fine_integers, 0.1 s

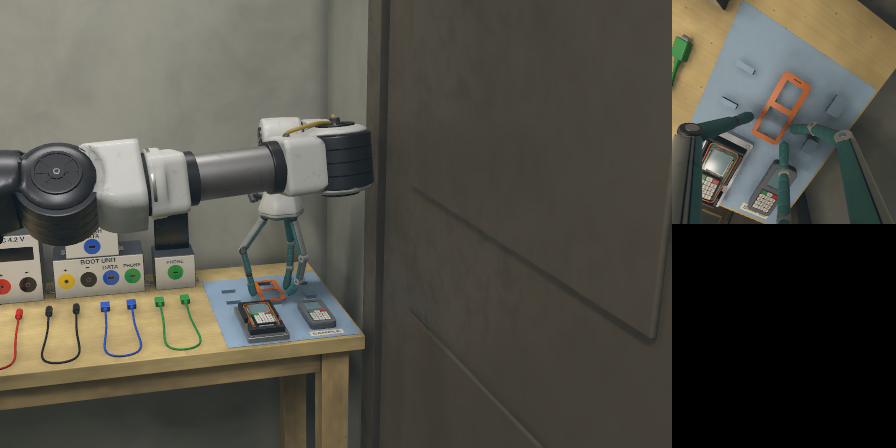R 471 -584 826, 0 -2 -100, 1 -100 2, 49, tips 0 -58 200, 15 9 200, -15 9 200. Base. Camera -1049 -265 1407, 92 -26 -28, -27 -96 1
47061,-58385,82551,31227,215,28,4926,0,-5838,19972,1515,871,19995,-1494,859,20007,0,0,0

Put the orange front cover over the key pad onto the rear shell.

46992,-58397,81680,31227,212,25,4970,0,-5861,19972,1499,875,20000,-1490,844,20012,8,3,2
